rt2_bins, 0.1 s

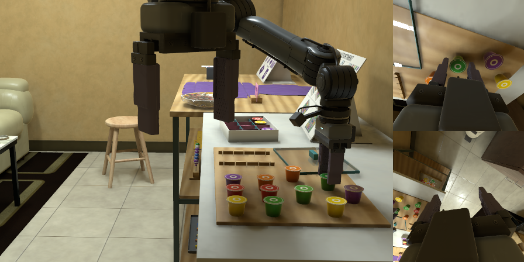R 578 -213 278, 0 0 -100, 0 -100 0, 94. L 377 322 43, 0 0 -100, 85 -53 0, 48. Base. Camera 1000 -517 389, -78 58 -24, 60 80 1

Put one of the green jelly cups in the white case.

0 128 128 128 128 128 128 0 128 128 128 128 128 128 155 128 128 128
